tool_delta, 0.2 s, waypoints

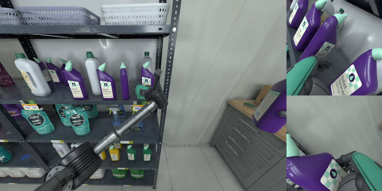R 394 152 233, -79 25 56, 58 0 81, 80, tips 13 -1 126, 20 93 126, 3 93 126, -13 94 122, -27 92 108. L 15 223 540, 27 27 93, 96 0 -28, 96, tips 15 17 120, 21 -111 122, 4 -111 123, -12 -112 119, -28 -109 99. Base. Camera 299, 0 46 89, 100 0 0

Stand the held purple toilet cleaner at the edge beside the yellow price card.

R501499500500500500485t502522502i500487501m500489500r500496500l500500500 L502498504499500500500t500500501i500500500m500500500r500499500l500500500
